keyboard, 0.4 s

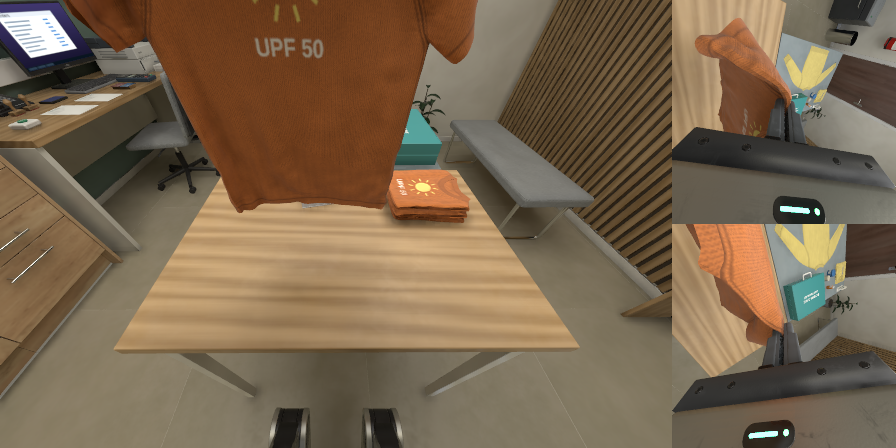R 92 -83 322, 0 76 65, 0 -65 76, 3. L -176 -83 323, 0 76 64, 0 -64 76, 3. Base. Head 0 46. Camera 452, 0 71 70, 100 0 0

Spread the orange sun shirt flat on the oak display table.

R> r1 w3 x3 L> d1 r2 w2 x3 B 1 0 0.0
